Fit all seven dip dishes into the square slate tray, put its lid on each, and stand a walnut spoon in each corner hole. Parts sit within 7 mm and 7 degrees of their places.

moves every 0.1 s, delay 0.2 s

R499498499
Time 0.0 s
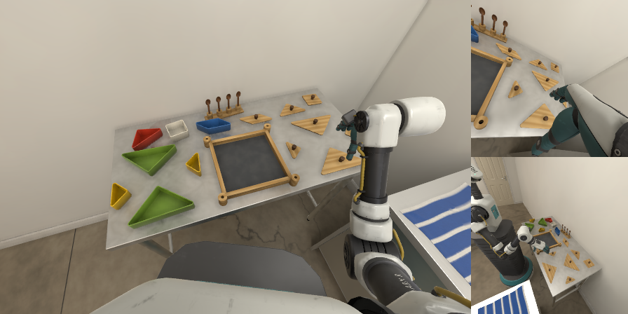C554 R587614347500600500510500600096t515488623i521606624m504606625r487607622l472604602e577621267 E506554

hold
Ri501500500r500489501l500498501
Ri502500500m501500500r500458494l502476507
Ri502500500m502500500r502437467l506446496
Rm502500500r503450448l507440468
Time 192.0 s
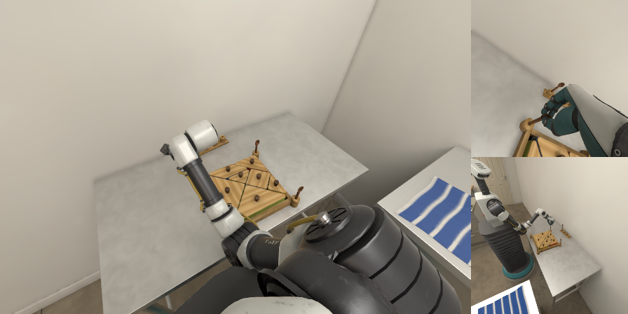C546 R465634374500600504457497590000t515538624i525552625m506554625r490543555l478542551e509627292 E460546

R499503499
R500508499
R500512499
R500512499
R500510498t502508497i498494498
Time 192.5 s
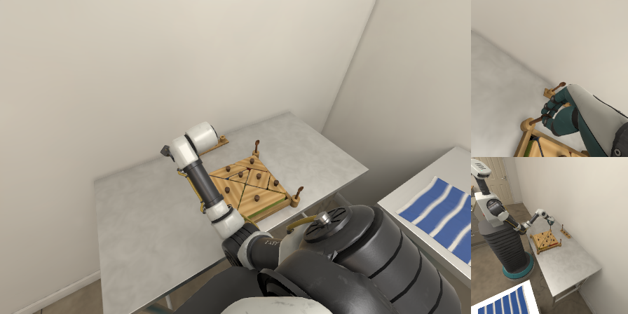C546 R465636374499600504457496590000t515538624i525552625m506554625r490543555l478542551e510628291 E460546

R500506498t501506498i498496499m500497499
Rt500502500i499499500m500499500
Rt500499500i500501500m500501500
Rt500497500i501503500m500503500
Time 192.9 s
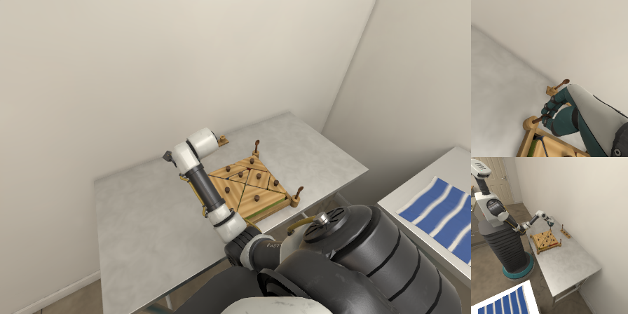C546 R465641374500600504457496590000t515537624i524552626m506553625r490543555l478542551e511629289 E460546

R500498499t500495500i501506500m500505500
Rt500493500i500510500m500509500r500498504l500498504
R500496499t500497500m500507500l500499503
R499487499i499504500m500504500r500498507l501498506
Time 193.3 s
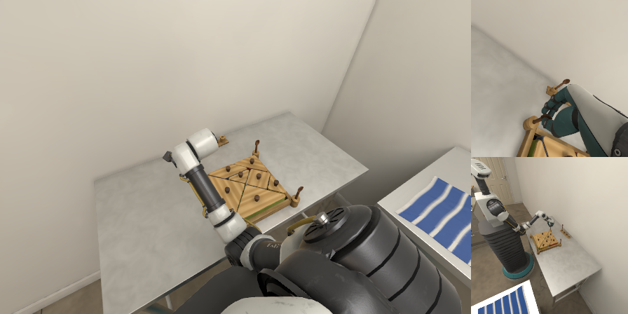C546 R465641374499600504457496590007t515534624i525555626m506557625r490543555l478542551e511629289 E460546

R499478500t500499500i499502500m500502500r500500504l500500503
R498472505500499500500r500500502l500500503
R496473514500498499500r500500502l500500502
R492480531499496499500
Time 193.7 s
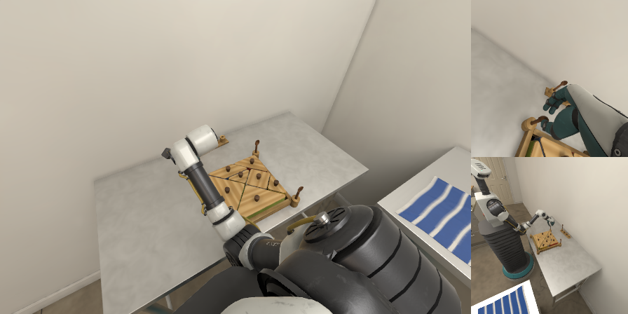C546 R465636375499600504457496590018t515531624i524563626m506563625r490541562l478540556e510628291 E460546

R489490547499494500500r500500502
R486496556499493500500r500500502l501500501
R486500558499493500500
R487502554499494500500r500499501l501499501
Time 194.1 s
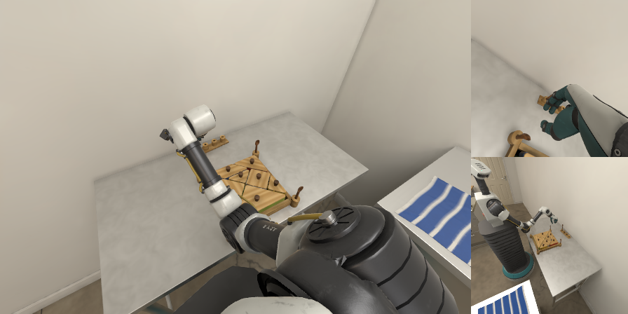C546 R462629387500600502452498588020t515529624i524564626m506564625r490541564l478540558e508620305 E460546

R489503546500495500500
R491502533500496500500
R494502521
R497501510501499501500
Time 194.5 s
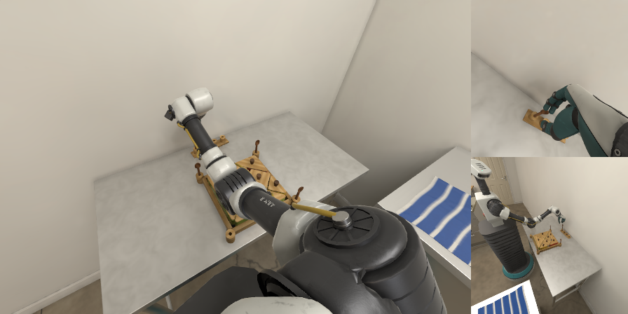C546 R457630409501600500444501583020t515529624i524564626m506564625r490540566l479539559e503604320 E460546

R499499502
hold
hold
hold
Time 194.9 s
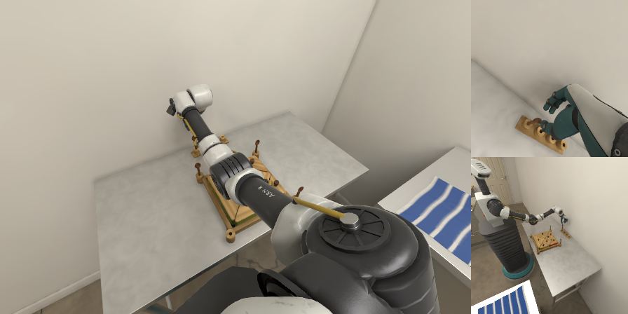C546 R455631415500600499442500582020t515529624i524564626m506564625r490540566l479539560e501597325 E460546

R500505498
R500512498
R501517497
R501517497t500505500i500494500m500495500
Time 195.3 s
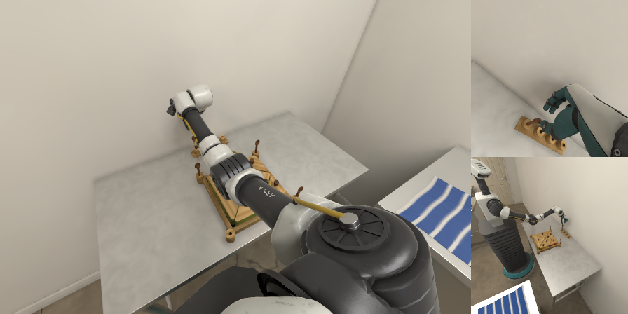C546 R455632416500600500442500582020t515529624i524564626m506564625r490540566l479539560e501597324 E460546

R501515497501500500500
R500510498i500493500m500495500
R500506497t500504500i500493499m500495500
R500501498t500504500i500493499m500495500
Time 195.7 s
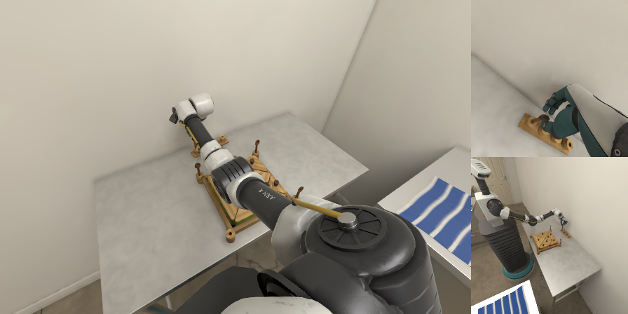C546 R456639415500600500442500582013t515533624i524560626m506561626r490540566l479539560e502600323 E460546

Rt500504500i500495500m500494500
Rt500504500i500497500m500494500
Rt500503499i499499499m500499499
Rt501508497i499497498m500498498r500501498l500501498
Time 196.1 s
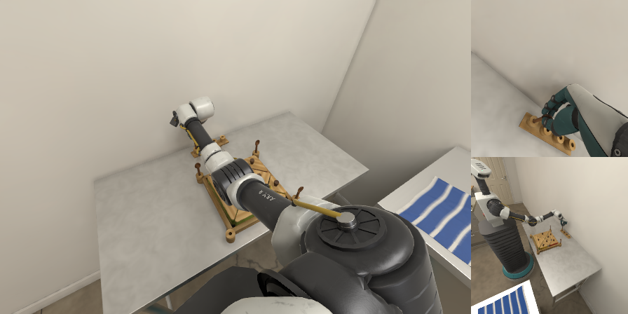C546 R456641415500600501442499582003t515536625i524553626m506555626r490540566l479539560e502600323 E460546

Rt501509496r500500497l501500497
Rt501509497i499495498m499495498r500500497l501500497
Rr500500497l501500497
R500497498r500500497
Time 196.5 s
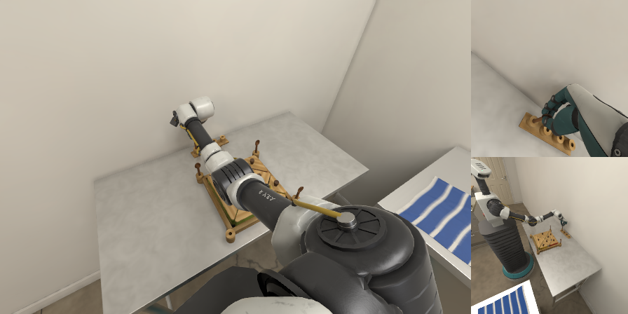C546 R456641415500600501442499582000t515538624i524552625m507555626r490541564l479539558e502600323 E460546

R500490498m500496498r500500497l500500498
R500483498r500500497l500500498
R500478499
R500478498r500501497l500501498
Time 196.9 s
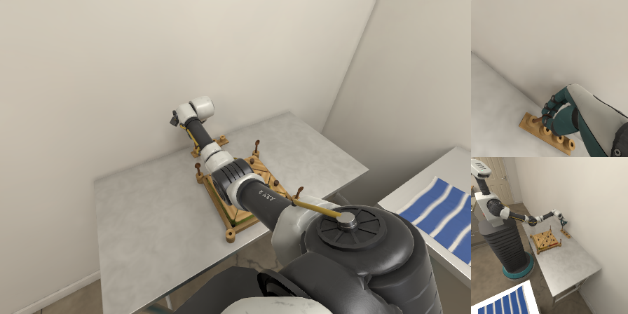C546 R456640415500600501442500582000t515538624i524552625m506554625r490540560l479539555e502600323 E460546

R500478498
R500480499
R500487499r499501499l500501499
hold
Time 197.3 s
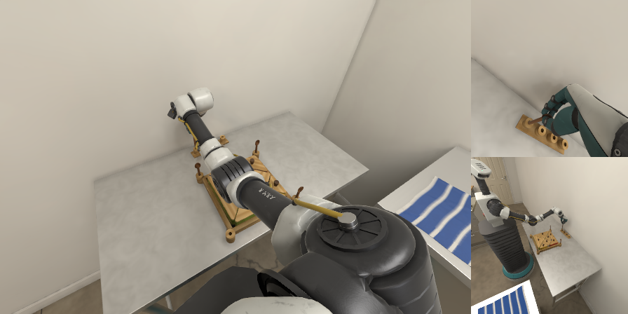C546 R456632415500600501442499582000t515538624i524552625m506554625r491541557l479540552e502599324 E460546

hold
Rt500508498r500502499l500501499
hold
R503496493
